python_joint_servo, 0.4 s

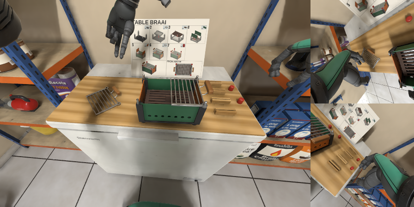R joints 116 85 -86 112 90 -72 15, 499 -344 195, 0 0 -100, 97 25 0, 36, tips 15 21 124, 24 73 125, 6 72 125, -10 41 65, -21 39 59. L joints 130 13 -115 54 102 -112 50, 559 167 233, -62 18 -76, -72 -52 46, 49, tips 15 -15 124, 24 -79 125, 6 -78 125, -10 -40 66, -21 -39 60. Torso joints 202. Base. Head 5 36. Camera 164 8 400, 69 8 -72, 9 -100 -2
right.servo_j([2.027, 1.476, -1.497, 1.957, 1.570, -1.257, 0.254])
right.gripper.move(0.036)
right.move_thumb(0.015, 0.021, 0.124)
right.move_index(0.024, 0.073, 0.125)
right.move_middle(0.006, 0.072, 0.125)
right.move_ring(-0.010, 0.041, 0.065)
right.move_little(-0.021, 0.039, 0.059)
left.servo_j([2.262, 0.225, -2.007, 0.937, 1.779, -1.956, 0.865])
left.gripper.move(0.049)
left.move_thumb(0.015, -0.015, 0.124)
left.move_index(0.024, -0.079, 0.125)
left.move_middle(0.006, -0.078, 0.125)
left.move_ring(-0.010, -0.040, 0.066)
left.move_little(-0.021, -0.039, 0.060)
torso.move(0.202)
base.move(0.000, 0.000, 0.000)
head.move(0.094, 0.625)

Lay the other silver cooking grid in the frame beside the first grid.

right.servo_j([2.024, 1.477, -1.499, 1.957, 1.569, -1.253, 0.254])
right.move_middle(0.007, 0.073, 0.125)
right.move_little(-0.021, 0.040, 0.059)
left.servo_j([2.222, 0.206, -2.015, 0.878, 1.795, -1.999, 0.924])
left.gripper.move(0.048)
left.move_thumb(0.015, -0.014, 0.124)
torso.move(0.203)
